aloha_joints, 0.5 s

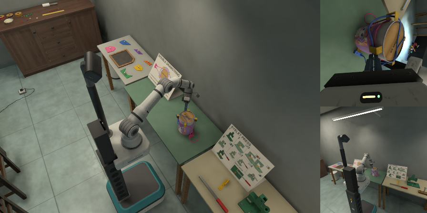R joints -15 63 68 -19 87 68, 610 72 169, -47 -47 -75, -53 -52 66, 3. Torso joints 611. Base. Camera -224 -936 1718, 33 57 -76, 86 -52 -2
[-0.263, 1.098, 1.186, -0.338, 1.517, 1.192, 0.03, 0.611, 0.000, 0.000, 0.000]

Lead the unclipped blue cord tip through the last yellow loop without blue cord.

[-0.261, 0.830, 1.571, -0.180, 1.034, 1.185, 0.00, 0.611, 0.000, 0.000, 0.000]
